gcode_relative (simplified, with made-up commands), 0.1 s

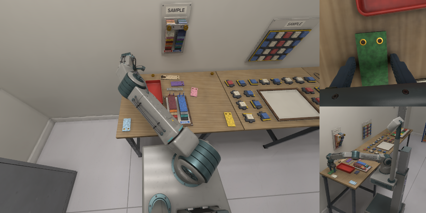R 689 269 14, -1 -10 -99, -100 6 0, 59. Base. Head -5 56. Camera -6 144 695, 56 -5 -83, -9 -100 0

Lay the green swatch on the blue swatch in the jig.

G91 G1 X0.1 Y0.2 Z0.5 A0.0 B0.0 C0.0 S18.8
